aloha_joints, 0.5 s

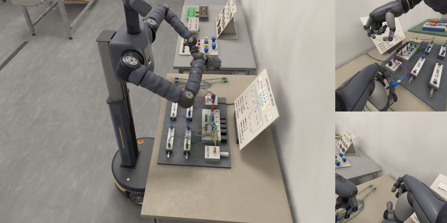R joints 63 9 -76 100 34 -58 64, 482 193 245, -2 41 -91, 82 52 22, 16, tips 17 24 106, 17 67 107, 6 44 74, -10 40 66, -21 39 59. L joints 64 88 -97 121 114 -27 -13, 360 256 155, -26 -44 -86, -88 48 2, 2, tips 18 -33 107, 19 -57 107, 7 -45 64, -10 -43 57, -21 -41 52. Torso joints 780. Base. Camera 508 -1379 1250, -16 73 -66, 98 17 -4
[1.120, 1.538, -1.692, 2.116, 1.984, -0.466, -0.219, 0.03, 0.018, -0.033, 0.107, 0.019, -0.057, 0.107, 0.007, -0.045, 0.064, -0.010, -0.043, 0.057, -0.021, -0.041, 0.052, 1.094, 0.151, -1.329, 1.752, 0.592, -1.011, 1.111, 0.17, 0.017, 0.024, 0.106, 0.017, 0.067, 0.107, 0.006, 0.044, 0.074, -0.010, 0.040, 0.066, -0.021, 0.039, 0.059, 0.780, 0.000, 0.000, 0.000]

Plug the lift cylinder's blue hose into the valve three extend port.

[0.995, 1.422, -1.571, 1.932, 2.722, -0.343, -0.463, 0.00, 0.018, -0.038, 0.105, 0.019, -0.052, 0.105, 0.007, -0.044, 0.064, -0.010, -0.043, 0.057, -0.021, -0.042, 0.051, 1.090, 0.133, -1.324, 1.722, 0.585, -0.988, 1.107, 0.12, 0.017, 0.028, 0.105, 0.018, 0.064, 0.107, 0.006, 0.044, 0.074, -0.011, 0.041, 0.066, -0.021, 0.039, 0.059, 0.780, 0.000, 0.000, 0.000]
